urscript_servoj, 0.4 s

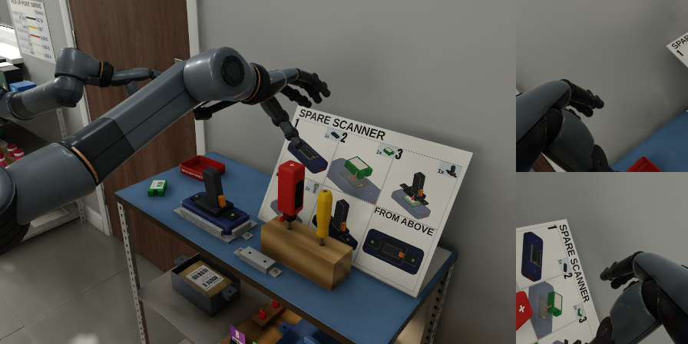R joints 30 59 -20 102 48 -40 -17, 721 -304 330, 65 -17 -74, 61 70 37, 96, tips 17 -13 122, 29 106 123, 6 107 125, -18 107 121. L joints 6 37 -37 133 -20 -72 68, 533 142 248, 50 -9 -86, -86 -19 -48, 96, tips 17 13 122, 29 -106 123, 6 -107 125, -18 -107 121. Torso joints 716. Base. Camera 347 -958 610, 35 82 -46, 92 -39 0
servoj([0.5266, 1.0230, -0.3525, 1.7877, 0.8319, -0.6957, -0.2934]) # right
rq_move(0) # right
set_thumb([0.017, -0.013, 0.122]) # right
set_index([0.029, 0.106, 0.123]) # right
set_middle([0.006, 0.107, 0.125]) # right
set_ring([-0.018, 0.107, 0.121]) # right
servoj([0.1132, 0.6529, -0.6375, 2.3247, -0.3415, -1.2585, 1.1938]) # left
rq_move(0) # left
set_thumb([0.017, 0.013, 0.122]) # left
set_index([0.029, -0.106, 0.123]) # left
set_middle([0.006, -0.107, 0.125]) # left
set_ring([-0.018, -0.107, 0.121]) # left
set_torso([0.716])
set_base([0.000, 0.000, 0.0000])

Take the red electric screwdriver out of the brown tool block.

servoj([0.7595, 1.1516, -0.5651, 1.7003, 1.1962, -0.9647, -0.0103]) # right
set_index([0.029, 0.106, 0.124]) # right
servoj([0.1134, 0.6530, -0.6374, 2.3255, -0.3405, -1.2588, 1.1933]) # left
set_index([0.029, -0.106, 0.124]) # left
set_base([0.000, 0.000, 0.0001])
